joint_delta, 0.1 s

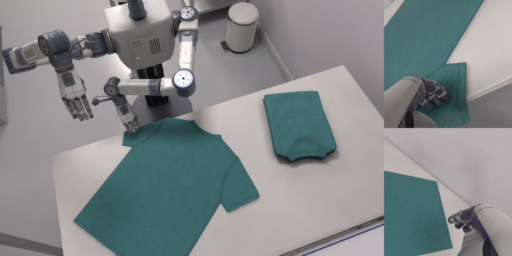R joints 140 56 -92 97 -82 98 -138, 479 -284 445, 0 0 -100, 100 0 0, 96, tips 15 -12 123, 21 106 124, 4 106 125, -13 107 122, -28 104 102. L joints 82 -18 -95 94 57 -103 120, 356 -204 25, -14 -3 -99, -98 -17 14, 86, tips 15 4 125, 21 -97 126, 4 -97 125, -12 -98 122, -28 -98 106. Torso joints 594. Base. Camera 1152 -85 1333, -45 12 -89, 32 95 -4

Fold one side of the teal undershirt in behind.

R500500500499500500500500 L495500494498495504501501t500500500i500500499m500500500r500500500 B500500500
